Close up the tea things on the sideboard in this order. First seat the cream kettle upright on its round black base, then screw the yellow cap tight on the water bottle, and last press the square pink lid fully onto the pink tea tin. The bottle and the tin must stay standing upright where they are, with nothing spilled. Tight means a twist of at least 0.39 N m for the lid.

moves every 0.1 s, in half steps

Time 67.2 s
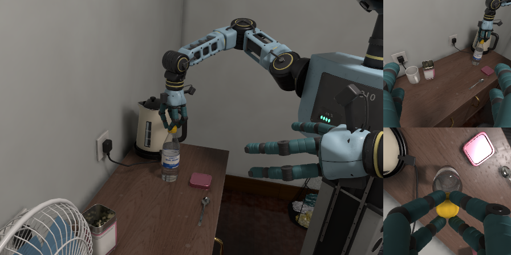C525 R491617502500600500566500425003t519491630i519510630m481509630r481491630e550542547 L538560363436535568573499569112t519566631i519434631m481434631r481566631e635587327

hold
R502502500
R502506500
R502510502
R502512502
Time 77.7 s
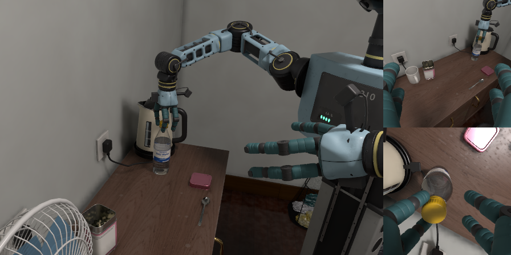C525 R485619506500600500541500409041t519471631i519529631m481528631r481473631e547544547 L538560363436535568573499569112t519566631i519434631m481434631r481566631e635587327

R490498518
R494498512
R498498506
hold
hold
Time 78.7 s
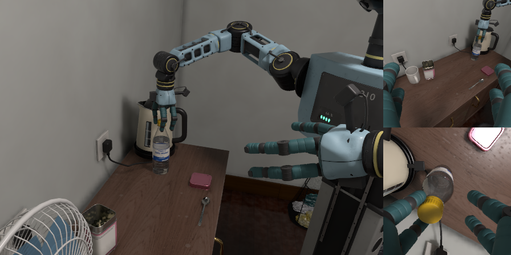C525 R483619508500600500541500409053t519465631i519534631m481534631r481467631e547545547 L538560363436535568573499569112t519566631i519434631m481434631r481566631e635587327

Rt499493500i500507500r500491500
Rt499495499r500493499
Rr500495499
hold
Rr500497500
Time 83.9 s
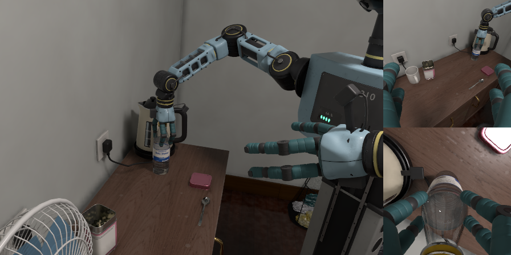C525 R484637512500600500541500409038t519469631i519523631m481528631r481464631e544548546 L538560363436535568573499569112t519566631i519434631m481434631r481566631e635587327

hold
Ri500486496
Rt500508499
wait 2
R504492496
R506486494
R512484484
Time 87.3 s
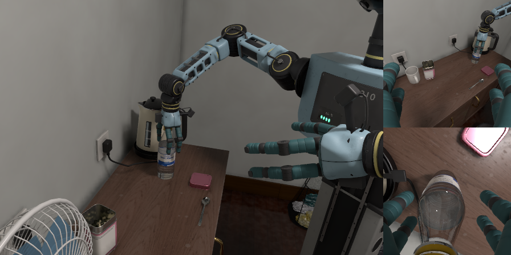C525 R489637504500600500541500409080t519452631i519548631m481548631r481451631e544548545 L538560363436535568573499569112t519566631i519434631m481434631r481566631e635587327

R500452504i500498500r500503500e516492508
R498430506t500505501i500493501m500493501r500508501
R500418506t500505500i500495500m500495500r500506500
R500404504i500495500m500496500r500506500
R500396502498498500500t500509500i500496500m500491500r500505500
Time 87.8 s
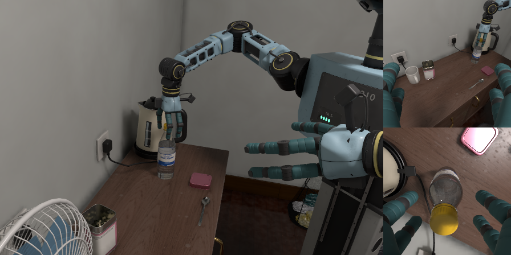C525 R488621505499600500541501409069t519457631i519542631m481543631r481459631e548544547 L538560363436535568573499569112t519566631i519434631m481434631r481566631e635587327

R502404502492494506500t500505500i500495500m500496500r500505500
R504422502484488512500t500505500i500495500m500496500r500505500
R504448504476482518500t500505500i500495500m500495500r500505500
R504472504472478524500i500495500r500505500
R504488504468476527500t500505500i500495500m500495500r500505500
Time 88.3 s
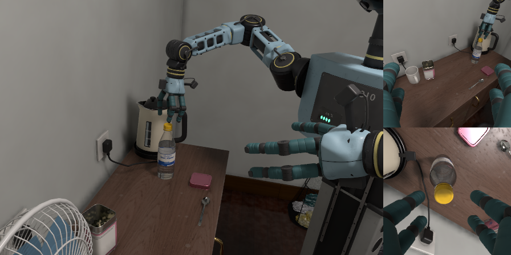C525 R488609505489598487551494414053t519466631i519535631m481535632r481465631e558539550 L538560363436535568573499569112t519566631i519434631m481434631r481566631e635587327

R504494504468476527500t500505500i500495500m500495500r500505500
R504494504468474527500i500495500m500495500r500504500
R504496504468476527500t500505499i500493499m500493499r500507499
R504496504468476527500t500502500i500496500m500496500r500504500
R504496504468476527500t500505499i500493499m500493498r500507499
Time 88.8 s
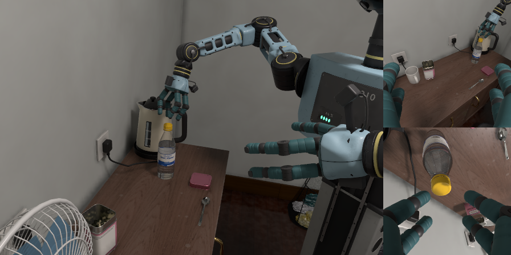C525 R488608505476589462567486427040t519472631i519528631m481528631r481473631e570539553 L538560363436535568573499569112t519566631i519434631m481434631r481566631e635587327

R502496504468474529500t500502500i500498500m500498500r500502500
R502496504468474529500t500505499i500494499m500493499r500506499
R502496504466474529500t500501501i500498501m500499501r500501501
R504498504468476527500t500504499i500494499m500494499r500506499e526564510
R504498502468476527500t500501501i500499501m500499501r500501501
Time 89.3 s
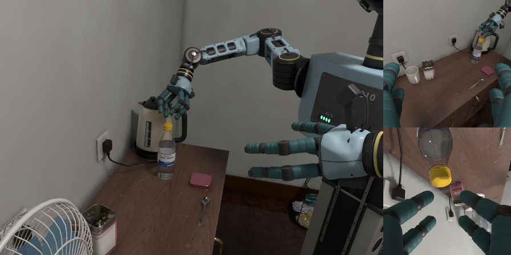C525 R488607505470572438581486444029t519477631i519522631m481522631r481478630e577549555 L538560363436535568573499569112t519566631i519434631m481434631r481566631e635587327

R502498502468476527500t500504499i500494499m500493499r500506499
R502496502468474527500t500502501i500499501m500499501r500501501
R502498502468474527500t500504499i500494499m500494499r500506499
R502498502468474527500t500502501i500499501m500500501r500500501
R502498502468476527500t500503499i500494499m500494499r500505499
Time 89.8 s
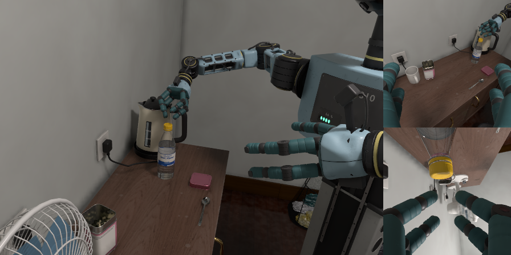C525 R488606505472550418592491462021t519481631i519518631m481517631r481482631e579562556 L538560363436535568573499569112t519566631i519434631m481434631r481566631e635587327

R502498502468476527500t500502501i500500501m500500501r500500501
R502498502470478527500t500503499i500494498m500494498r500505499
R502504502478482520500t500500501i500501500m500502500r500499500
R502512500486488512500r500499500
R502512500t500499500i500503501m500503501r500498501
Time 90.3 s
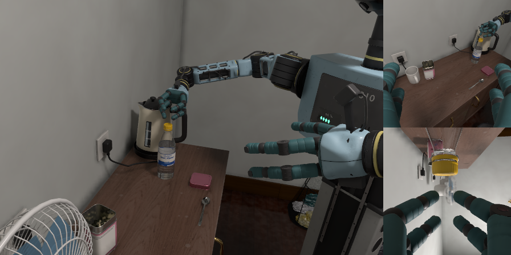C525 R488607505477532408597499476017t519482631i519516630m481516630r481484630e575571555 L538560363436536568573499569112t519566631i519434631m481434631r481566631e635587327

R502506498496498502500
hold
R504500500
Re504506498
hold
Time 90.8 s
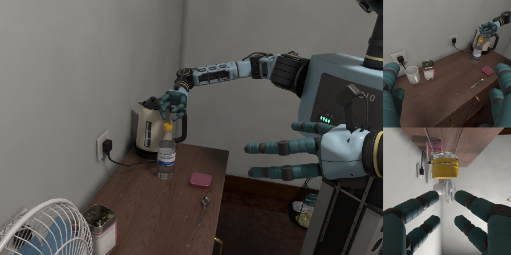C525 R488608505477531408597500476019t519483631i519517631m481517631r481483631e575572555 L538560363436535568573499569112t519566631i519434631m481434631r481566631e635587327

hold
hold
hold
Rt500501500i500497499m500497499r500504499
Rt500507497i500487495m500487495r500513495
Rt500502500i500496499m500496499r500505499
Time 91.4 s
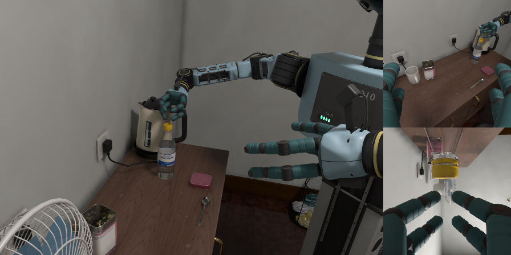C525 R488608505477531408597500476009t519486629i519511629m481511629r481489629e575572555 L538560363436535568573499569112t519566631i519434631m481434631r481566631e635587327

Rt500508497i500488495m500488495r500512495
Rt500499501i500501501m500501501r500499501
Rt500505498i500492497m500492497r500508497
Rt500498501i500504502m500503502r500497502
Rt500503499i500496499m500496499r500504499
Rt500497502i500504503m500503502r500497502
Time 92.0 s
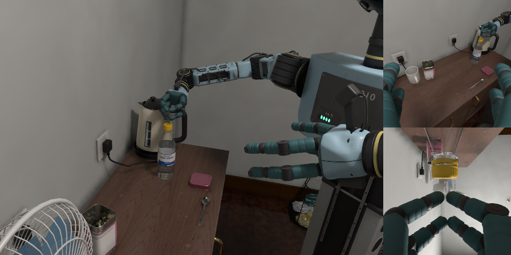C525 R488608505477531408597500476000t519490629i519506628m481507628r481493629e575572555 L538560363436535568573499569112t519566631i519434631m481434631r481566631e635587327

Ri500507503m500506502r500494502
Rt500497502
hold
Rt500498501i500504501m500503501r500496501
hold
Rt500499500
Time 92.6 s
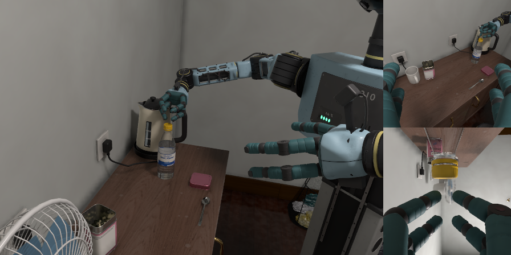C525 R488608505477531408597500476014t519485631i519515631m481514631r481485631e575572555 L538560363436535568573499569112t519566631i519434631m481434631r481566631e635587327

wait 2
R500504500
R500512500
R498516500
R500518500
R500512502
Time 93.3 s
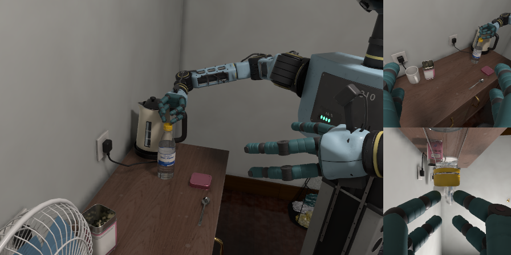C525 R488611505478531408597500476014t519485631i519515631m481514631r481485631e574573554 L538560363436535568573499569112t519566631i519434631m481434631r481566631e635587327

hold
hold
hold
R502502498
R502506498
R502508498
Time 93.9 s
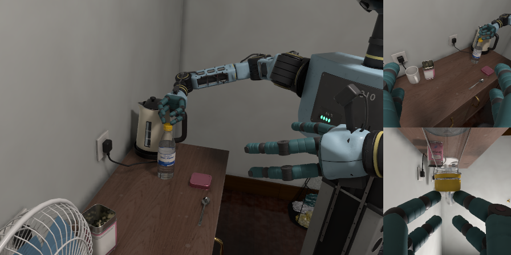C525 R487612505477531408597500476014t518485631i519515631m481514631r481485631e573573554 L538560363436535568573499569112t519566631i519434631m481434631r481566631e635587327

R502510498
R502512498
R502516500
hold
hold
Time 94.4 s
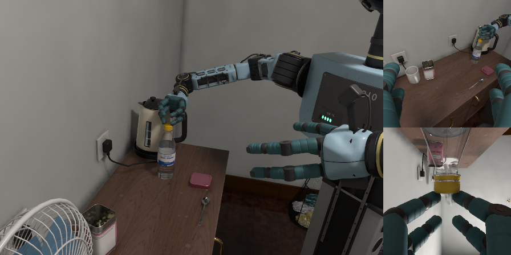C525 R488612505477530407597500476013t518485631i519514631m481514631r481485631e573573554 L539560362436535568573499569112t519566631i519434631m481434631r481566631e635587327

R500514500i500501500
Rt501500500
hold
Rt502500500i500502501
R500516500
R500520502
R500524502
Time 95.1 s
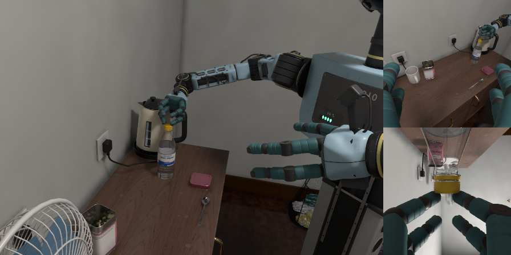C525 R488612505477530407597500476013t518485631i519514630m481514631r481485631e573573554 L539560362436535568573499569112t519566631i519434631m481434631r481566631e635587327

R498528502
R498532502
R498536504t502500501i500503502
R496538504
R496538504
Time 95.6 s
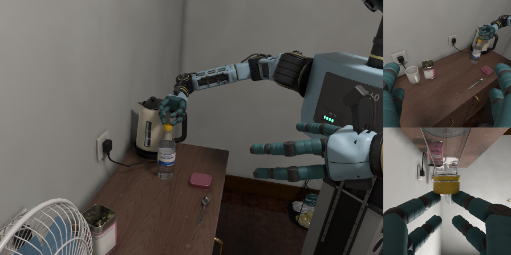C525 R488612505477529407597501476013t518485631i519514630m481514631r481485631e572573554 L540560362436535568573499569112t519566631i519434631m481434631r481566631e635587327

Ri500504502
R490506504500500498500
Ri500505502 L488502504
hold
Rt502499500
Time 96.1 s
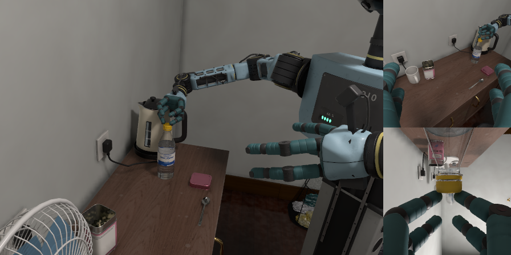C525 R486612506477529407597500476014t519487631i519516631m481514631r481485631e572573554 L539560362436535568573499569112t519566631i519434631m481434631r481566631e635587327

hold
Rt502498500
Ri500501501
Rt501497501
R500512502i500501501
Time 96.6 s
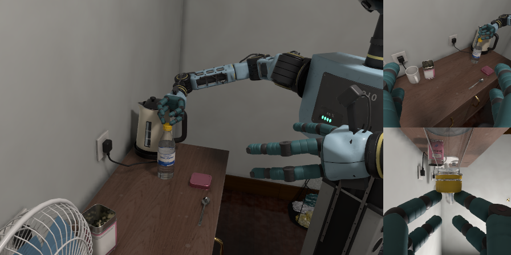C525 R487612505477529407597500476014t519486631i519516632m481514631r481485631e572573554 L539560362436535568573499569112t519566631i519434631m481434631r481566631e635587327

R502514502t501497501i500501501
R502518502
R502520502
Rt501497501
hold
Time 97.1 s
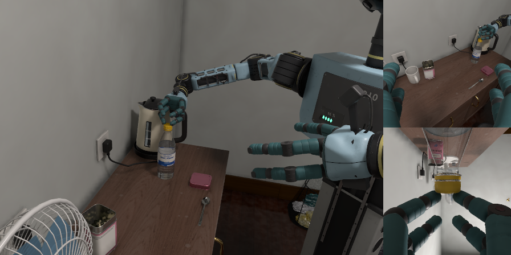C525 R487612505477529407597500476013t519485631i519515631m481514631r481485631e572573554 L539560362436535568573499569112t519566631i519434631m481434631r481566631e635587327

hold
R498522502t501497500
R498524502i500502500
R498526504
R498528504
hold
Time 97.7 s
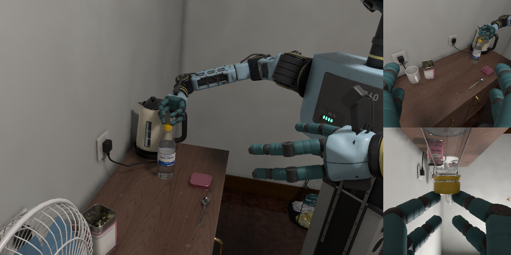C525 R488612505477529407597500476013t518485630i519514630m481514631r481485631e572573554 L540560362436535568573499569112t519566631i519434631m481434631r481566631e635587327

Rt502498501
Rt501500500i500498500m500497499r500504499
Rt501504499i500494498m500492497r500508497
hold
hold
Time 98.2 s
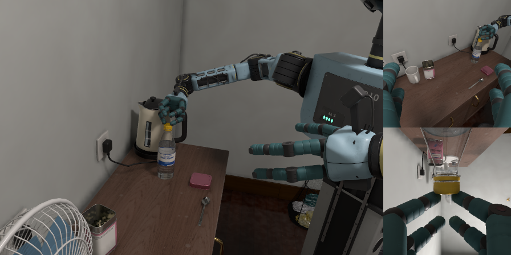C525 R488612505477529407597500476012t518485630i519513630m481509629r481491629e572573554 L540560362436535568573499569112t519566631i519434631m481434631r481566631e635587327

R496530506i500495499m500499500r500502500
R496532506t501502499i500496499r500500501
R496534506t501502500m500501501r500499501
R496536506502502500500t501501500i500497500m500502501r500498501
R496536506502508500500r500498500
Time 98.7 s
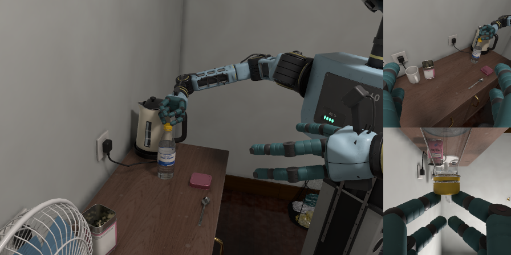C525 R488612505476528407597501476013t518485630i519513630m481509629r481491630e571574554 L540560362436535568573499569112t519566631i519434631m481434631r481566631e635587327

R496536506502516498500i500498500
R496536506504520498500t501501500i500499500m500502500r500498500
R496536506504524498500
R496536504504524498500
R490506504500498498500i500498500m500499500r500501500
